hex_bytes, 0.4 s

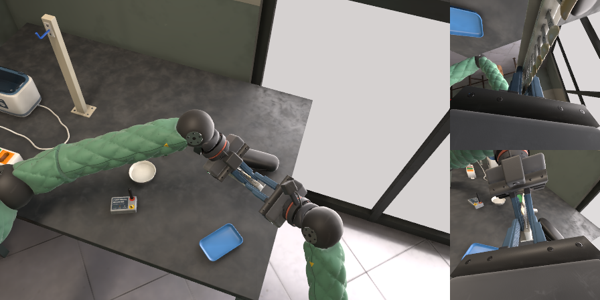R 119 810 499, -63 31 71, 61 -37 70, 24. L 110 833 520, 68 69 -23, 61 -37 70, 12. Camera 993, 4 80 59, 100 -5 0

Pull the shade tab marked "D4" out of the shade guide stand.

8027FD80B7F98157F4FFE7FD7FD8027FF8017FFFF5
